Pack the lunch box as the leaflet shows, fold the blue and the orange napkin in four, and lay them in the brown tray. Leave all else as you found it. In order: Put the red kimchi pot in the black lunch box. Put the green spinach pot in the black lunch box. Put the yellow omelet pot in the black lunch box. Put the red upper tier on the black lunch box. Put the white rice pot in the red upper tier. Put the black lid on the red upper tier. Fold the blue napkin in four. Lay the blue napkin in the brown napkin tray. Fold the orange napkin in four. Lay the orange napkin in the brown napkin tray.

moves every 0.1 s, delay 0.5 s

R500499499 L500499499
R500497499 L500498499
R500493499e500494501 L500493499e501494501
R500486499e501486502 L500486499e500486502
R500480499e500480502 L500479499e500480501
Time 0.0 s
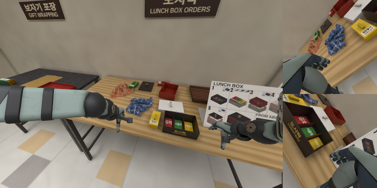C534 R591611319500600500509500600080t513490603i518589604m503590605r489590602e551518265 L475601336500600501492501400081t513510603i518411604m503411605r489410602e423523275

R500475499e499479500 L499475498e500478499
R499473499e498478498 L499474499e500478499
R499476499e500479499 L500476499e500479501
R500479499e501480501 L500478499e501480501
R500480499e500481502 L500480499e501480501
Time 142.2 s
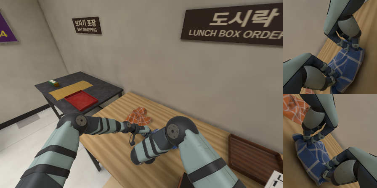C534 R524663337510597521554477581000t512533604i517544606m504548604r490540602e532568296 L511662353523597505408523467000t508464603i518460605m504452605r489460603e441574308

hold
hold
hold
hold
hold
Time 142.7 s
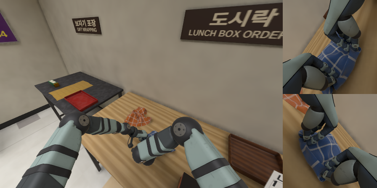C534 R518669333498599511556491582000t512533604i517544606m504548604r490540602e536570298 L506668349511599496406509466000t508464603i518460605m504452605r489460603e443573308

L502500499
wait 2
L501499499
hold
Lt505489496i499507497m500502499
Rt502506497i500495498m500502500r499506501 Lt505496499i499500500m500498500r500494500
Rt501492500i501511501m499510501r499514501 L500499499t504511501i500486502m500490501r499486501
Rt501483501i500518500m499514501r500521500 Lt504520502i500477502m500486501r500479500
Rt501481501i500520499m500513500 Lt505522501i500480500m500487500r500486500
Rt500487500i500512499m500507500r501508499 Lt501514500i500487499m500493500r501492499
Rt500495500r500506499 Lr501494499
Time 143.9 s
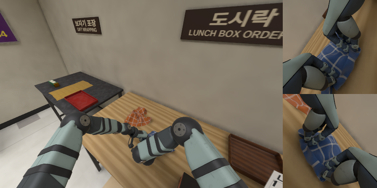C534 R518669333499599511556491582000t512533604i517544606m504548604r490540603e536570298 L506668349511599495406508466000t508463603i518460605m504452605r489460603e443573308

hold
hold
hold
R501499498 L500498499
R501494497 L500494500
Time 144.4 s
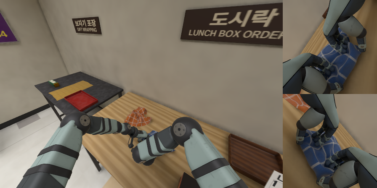C534 R518670333499599511556491582035t513515604i518563605m503563605r490560602e536570298 L506668349511599495406508466035t513484604i518437606m504437605r489440602e443573308

R502488497 L499487501
R504481496 L498480502
R505476495500499500500 L498475502500499500500
R506476498500495501500 L499476500500495500500
R509480501499490501500 L501479498499490500500
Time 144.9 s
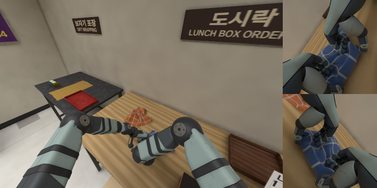C534 R518669333499599511556491582036t513515605i518563605m503563605r489564602e536569297 L506667349511599495406508466036t512485604i518436606m504437605r490436602e443573308

R514486504498483501500 L503485495498483501500e497485496
R517490507497477501500 L505490492498478502500e499486496
R519492509497474502500 L505492490498475502500
R519492510498474502500 L505492489497474502500
R519492510498473502500 L506493489497474502500
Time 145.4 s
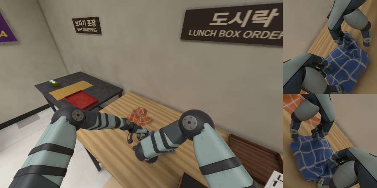C534 R521658332497599511549492587036t513515605i518563605m503563605r489564602e543559296 L505656350511599496409508459036t512485604i518436606m504437605r490436602e441563306

R518493510498473501500e554500485 L506493489498474502500
R516493510498473501500 L507494489498473501500
R514495511498473501500 L508495489498473501500
R511496512500472501500 L510497488499473501500
R509498512501472500500 L512499487500473500500
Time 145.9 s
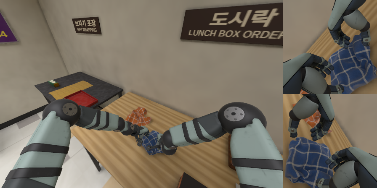C534 R530654337491600503506498600036t513515605i518563605m503563605r489564602e571551292 L507652346510599496437503422036t512485604i518436606m504437605r490436602e443555304

R508499512500473500500 L513499487500473500500
R508500512500473500500 L513499488500473500500
R507500511500474500500 L513500488500473500500
R506499510500475500500 L513500488500475500500
R504499508500480500500 L510499490500480501500e525516496
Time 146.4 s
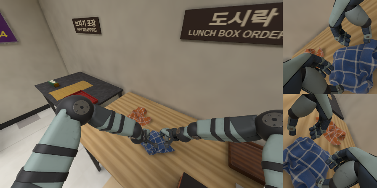C534 R537652343490599496456500590036t513515605i518563605m503563605r489564602e587554286 L512650340511599498482500402036t512485604i518436606m504437605r490436602e458551302

R503499505501485500500 L506499492500485501500e513518501
R500499502500492500500 L502500495500491500500
R499499500
hold
hold
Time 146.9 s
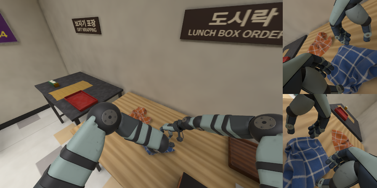C534 R541652349493599492421500561036t513515605i518563605m503563605r489564602e585559289 L519650334510599503527500404036t512485604i518436606m504437605r490436602e476556298

hold
hold
L498499500
L497499500
hold
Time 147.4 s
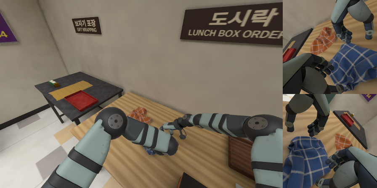C534 R542652350494599491417500555036t513515605i518563605m503563605r489564602e585560289 L520650333510599504535500406036t512485604i518436606m504437605r490436602e478559298

hold
L499500499
hold
R500501498501503499500 L493499498500501500500
R501503496502509498500 L482497498500503501500
R502505494502517498500 L469496497500505501500
R504508492502523497500 L458494496500506501500
R505510490503526496500 L452494496499507502500
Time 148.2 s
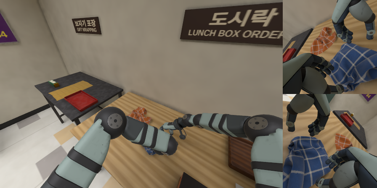C534 R542652350493599491417500556036t513515605i518563605m503563605r489564602e585560289 L520650333510599504535500406036t512485604i518436606m504437605r490436602e478559298

R505511490503527496500e503500498 L450494496499508502500
R505512491503526497500 L450494496499508502500
R504514492502522497500 L450494496499507503500
R502517494502515498500 L450494496500507503500e446493496
R501521497501508499500 L450494495500508502500
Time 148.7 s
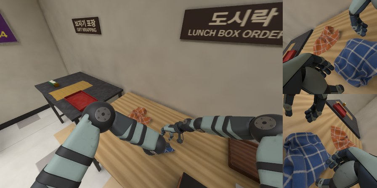C534 R544655347496600496435501576036t513515605i518563605m503563605r489564602e587557287 L505648332508600503527501404036t512485604i518436606m504437605r490436602e463553301

R500520499 L451494495499508502500
R499514499 L452494496499507502500
R500508498 L456494496499507502500
R500503499 L465495496500506502500
L478497497
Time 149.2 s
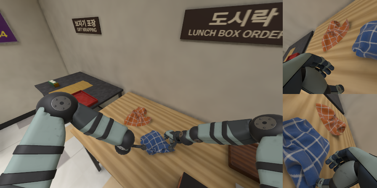C534 R546663344500600501469499595036t513515605i518563605m503563605r489564602e586561289 L478645331504600501513501401036t512485604i518436606m504437605r490436602e434547300

L491499499500501501500
L499499500
hold
hold
hold
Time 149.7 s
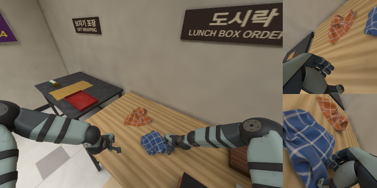C534 R547669344500600501470500595036t513515605i518563605m503563605r489564602e586564291 L456643330501600500501500400036t512485604i518436606m504437605r490436602e409548289

hold
L501499498
hold
hold
hold
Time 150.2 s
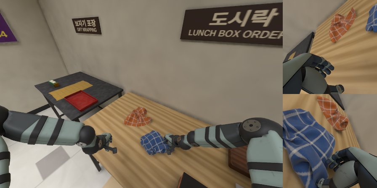C534 R547669344500600500470500595036t513515605i518563605m503563605r489564602e585564291 L455643330500600500500500400036t512485604i518436606m504437605r490436602e408548288

R500499498t500506500i500496500m500497500r500497500
Rt500507500i500495500m500495500r500495500
Rt500507500i500495500m500495500
Rt500506500i500495500m500495500r500495500
Rt500505500i500495500m500495500r500495500
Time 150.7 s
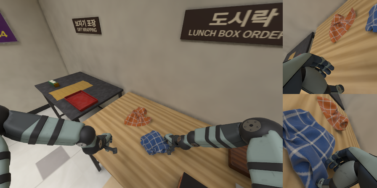C534 R547669344500600500470500595036t513515605i518563605m503563605r489564602e585564291 L455643330500600500500500400036t512485604i518436606m504437605r490436602e409547289

Rt500504500i500495500m500495500
Rt500505500i500494500m500495500r500495500
Rt500505500i500494500m500495500r500495500
Rt500505500i500494500m500495500
Rt500505500i500494500m500495500r500495500
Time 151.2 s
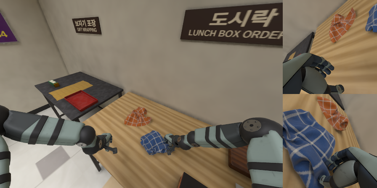C534 R547669344500600500470500595019t513524605i518556605m503557605r489557602e586564291 L455643330500600500500500400036t512485604i518436606m504437605r490436602e409547289

Rt500505500i500494500m500495500r500495500
Rt500506500i500494500m500494500r500495500
Rt500506500i500493499m500494500r500495500
Rt500507499i500493498m500494500r500495500
Rm500493499r500495500
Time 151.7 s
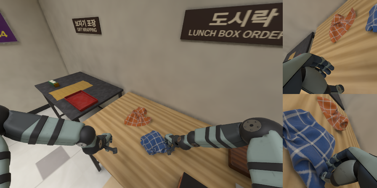C534 R547669344500600500470500595005t513531605i518548606m503549605r489551602e586564291 L455643330500600500500500400036t512485604i518436606m504437605r490436602e409547289

Rt500509497i499494498m500497498r500494500
Rt501515495i498491496m501496497
Rt501520493i498488495m501496497
R500497499t501521493m501495497
R500493499
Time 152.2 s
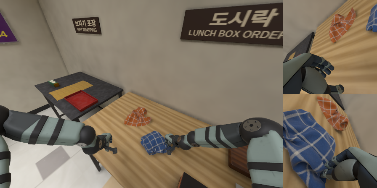C534 R547669344500600500470500595000t513533606i519544606m503543607r489543602e586564291 L455643330500600500500500400036t512485604i518436606m504437605r490436602e409547289

R499488498
R496482497
R491476495500499500500
R486471493500498500500
R482469490500497500500
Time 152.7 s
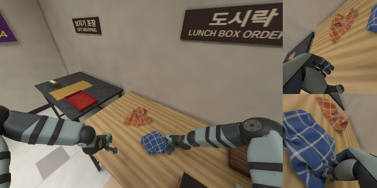C534 R547668344500600500470500595000t513535606i521544606m504543606r489538602e586563290 L455643330500600500500500400036t512485604i518436606m504437605r490436602e409547289

R480470489500497499500
R477472488500497499500e491481495
R473475486500496500500
R469478485499496500500
R466481484499496500500
